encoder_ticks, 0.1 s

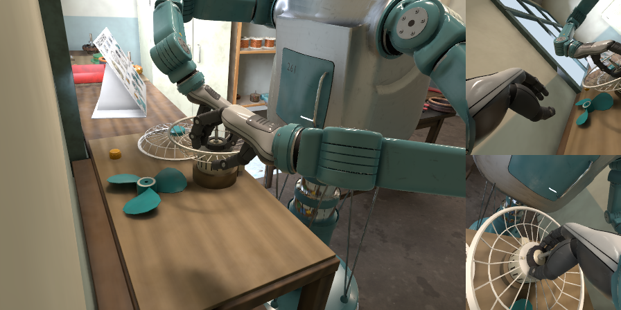R joints 102 15 -111 91 -47 63 93, 376 -3 116, 1 -1 -100, -83 56 -1, 48, tips 16 15 124, 22 78 126, 4 78 126. L joints 24 63 -21 109 -48 36 111, 490 213 206, 35 -60 -72, -36 62 -70, 28, tips 15 -25 125, 21 -68 125, 4 -69 125. Torso joints 278. Base. Camera 684 630 440, -44 -77 -46, -89 46 6
3214,2219,783,3083,1511,2763,3101,48,16,15,124,22,78,126,4,78,126,2320,2768,1805,3290,1506,2456,3308,28,15,-25,125,21,-68,125,4,-69,125,278,0,0,2048

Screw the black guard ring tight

3266,2297,717,3218,1469,2521,3377,33,16,29,122,20,69,124,4,72,124,2321,2768,1804,3290,1505,2456,3308,28,15,-25,125,21,-68,125,4,-68,125,278,0,0,2048
